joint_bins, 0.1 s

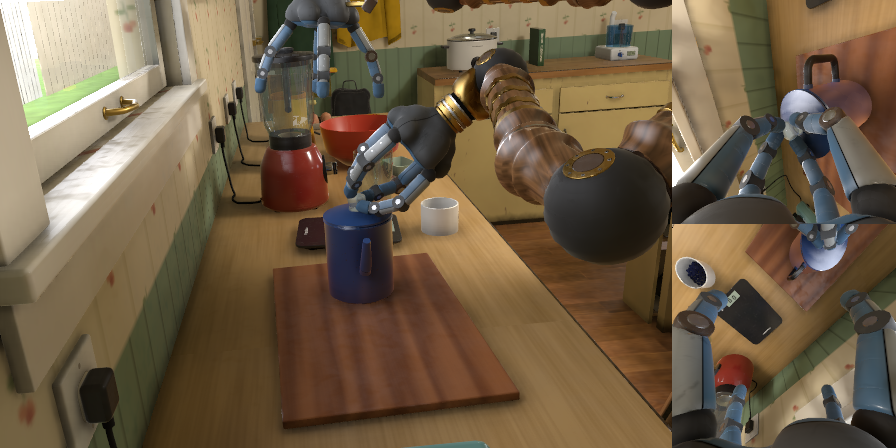R joints 52 88 -73 104 91 -98 50, 702 -259 333, 11 12 -99, 99 1 11, 195, tips 0 -110 179, 109 0 179, 0 109 179, -109 0 179. L joints 27 64 -95 127 13 -99 127, 657 -46 191, 78 -8 -62, -51 -66 -56, 17, tips 0 24 179, 11 1 178, 1 -13 179, -27 -2 177. Torso joints 431. Camera 733 933 504, -4 -94 -35, -100 6 -6

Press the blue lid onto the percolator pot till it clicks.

128 128 128 128 128 128 128 255 128 128 128 128 128 128 128 128 128 128 128 128 128 128 128 128 128 128 128 3 128 128 128 128 128 128 128 128 128 128 128 128 128
